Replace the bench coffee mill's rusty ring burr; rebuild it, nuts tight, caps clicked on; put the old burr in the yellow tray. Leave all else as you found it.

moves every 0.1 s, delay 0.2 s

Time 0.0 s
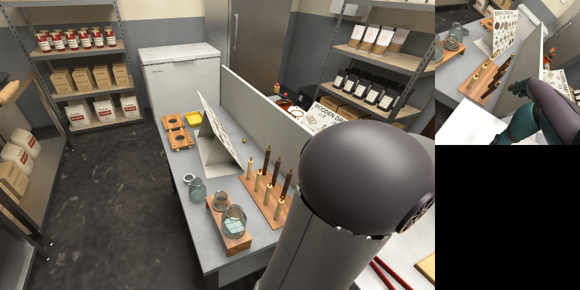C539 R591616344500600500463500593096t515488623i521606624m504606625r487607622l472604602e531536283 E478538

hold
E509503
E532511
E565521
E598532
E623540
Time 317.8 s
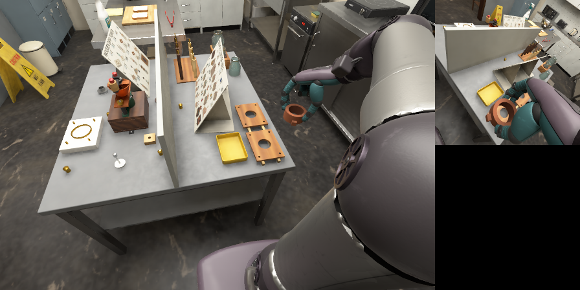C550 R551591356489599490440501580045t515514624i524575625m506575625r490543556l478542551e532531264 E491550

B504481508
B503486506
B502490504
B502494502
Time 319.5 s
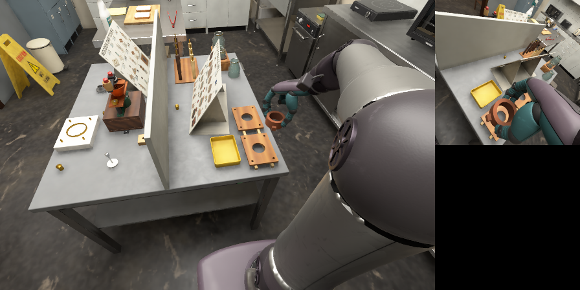C550 R539608366489599490441502581045t515514624i524575625m506575625r490543556l478542551e534531272 E491550

R466548528
R465547529501501500500
R465547529501502500500
R465548529
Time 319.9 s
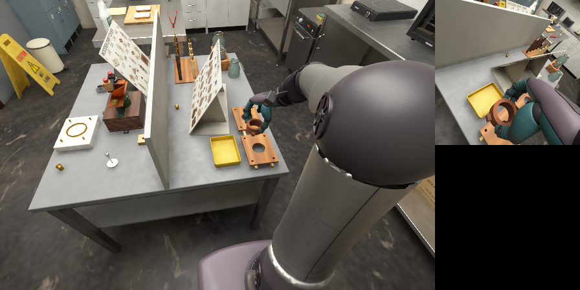C550 R527625376490599490442502581045t515514624i524575625m506575625r490543556l478542551e534533284 E491550

R466548528
R466548528501501500500
R469549526
R473551523501501500500
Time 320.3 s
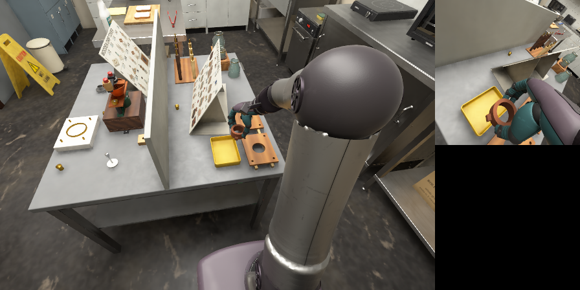C550 R515642385490599490443502582045t515514624i524575625m506575625r490543556l478542551e533537299 E491550

R482549516
R490543509
R497535503
R499526500
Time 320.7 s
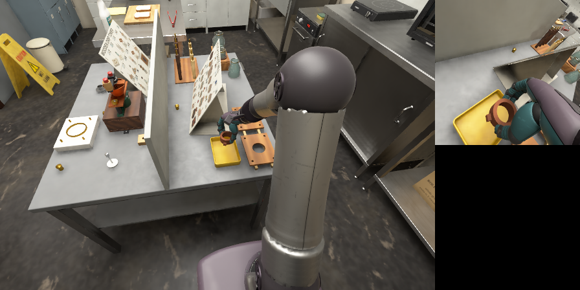C550 R508659391490599490443502582045t515514624i524575625m506575625r490543556l478542551e533545313 E491550

R500516499e503508511
Re500504505
hold
hold
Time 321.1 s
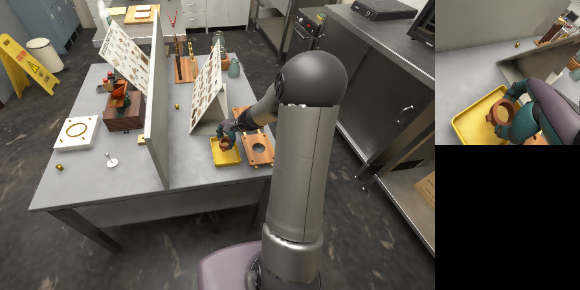C550 R508666392490599491444502583045t515514624i524575625m506575625r490543556l478542551e535548318 E491550

hold
R500507497501500500500
R500514495
R500521495
R500522497
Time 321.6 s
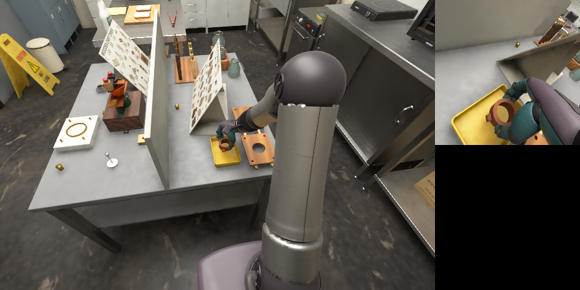C550 R508669391490599492444501583045t515514624i524575625m506575625r490543556l478542551e536549319 E491550

R500519499
R500513499
R501507499
hold
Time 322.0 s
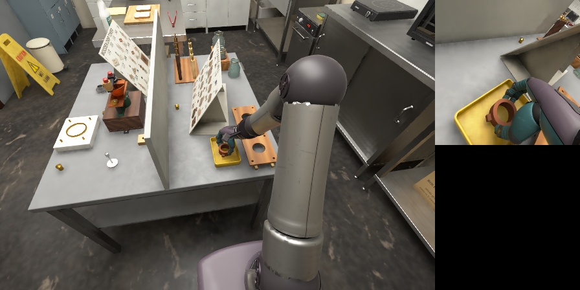C550 R507676391490599492444501583045t515514624i524575625m506575625r490543556l478542551e539553323 E491550

R501500499
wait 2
Rt500517498i499492499m500491498
R501501499500499500500t500501500i500500501m500499500
Rt500498500i500502500m500502500
R501499499t500496500i500504500m500504500
R501489499500501500500t500491499i500510499m500510499r500499502l500499501
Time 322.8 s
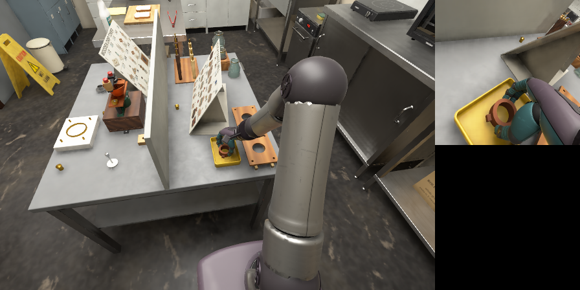C550 R507676391490599492443501582048t515513625i524576626m506576625r490543556l478542551e540553324 E491550

R500476499t500487499i499518499m500517499r500498506l501498505
R500461495t500491500i500513500m500513500r500499504l500499504
R501452491t500497500i500506500m500506500r500498504l501498504
R503446484r500499505l500499504
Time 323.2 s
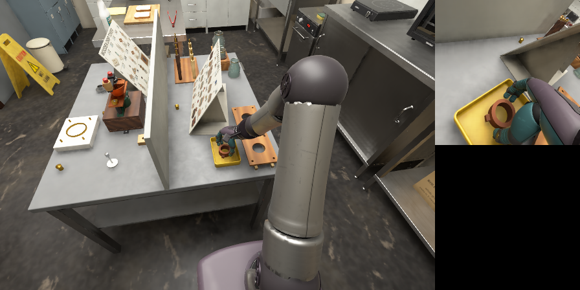C550 R508672391490599492444501583072t515503624i524590625m506589625r490541559l479540553e537549319 E491550

R504445479m500499500l501499504
R504446476r500500504
R504448475
R504457479l500500501
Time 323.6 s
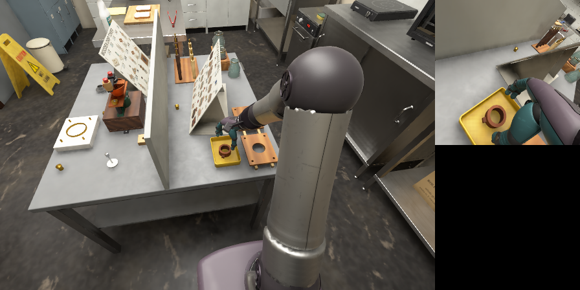C550 R508654386490599493444500583075t515502624i524592625m506592625r490540564l479539558e534539304 E491550

R503467483
R502481490
R502490495
hold
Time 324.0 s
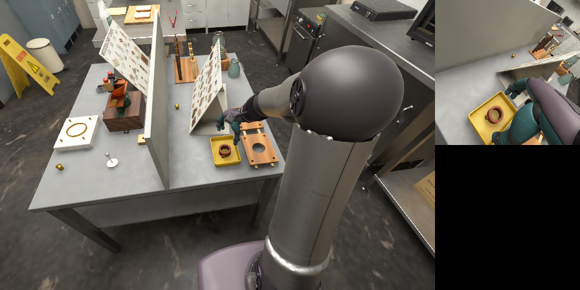C550 R509640379490599492444500583075t515502624i524592625m506591625r490540566l479539559e532535292 E491550

hold
hold
hold
hold
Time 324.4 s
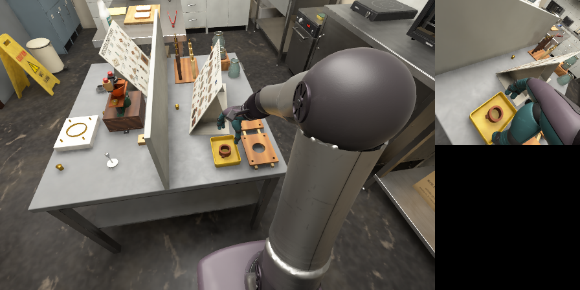C550 R510639379490599492444501583075t515502624i524592625m506591625r490540566l479539559e532534291 E491550

hold
hold
hold
hold
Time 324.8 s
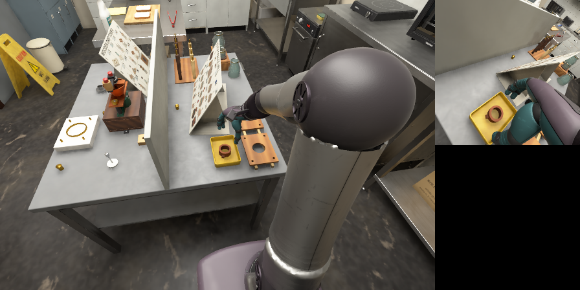C550 R510639379490599492444501583075t515502624i524592625m506591625r490540566l479539559e532534291 E491550

hold
hold
hold
hold
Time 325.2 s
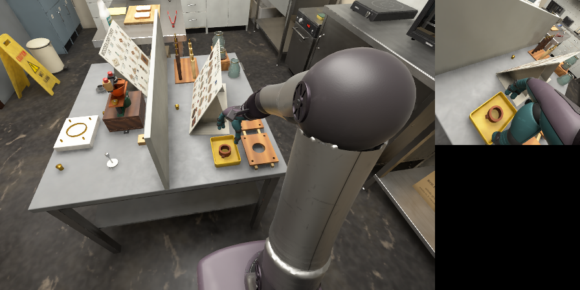C550 R510639379490599492444501583075t515502624i524592625m506591625r490540566l479539559e532534291 E491550

done
